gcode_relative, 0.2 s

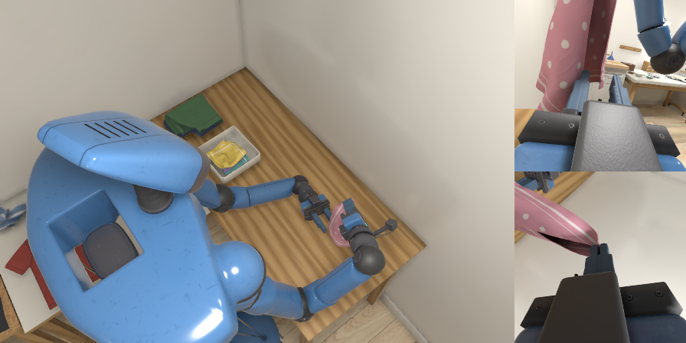R 494 -176 1230, 48 78 -40, -21 55 81, 2. L 487 -127 1002, -20 -95 25, -98 20 0, 33. Base. Camera -26 -515 2378, 28 44 -85, 80 -60 -5

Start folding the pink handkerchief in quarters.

T1 G91 G1 X0.0 Y0.0 Z0.0 A0.0 B0.0 C0.0 S4.8
